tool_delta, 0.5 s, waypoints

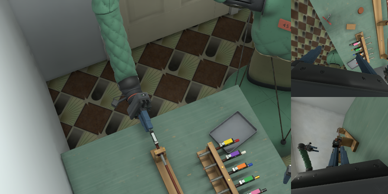R -85 1615 764, 38 0 -93, -42 89 -17, 8. L 387 1377 456, 0 100 0, -96 0 27, 110. Camera 1693, -5 87 48, 100 6 0

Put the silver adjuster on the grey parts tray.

R499500500500499372498 L500500500500500500500
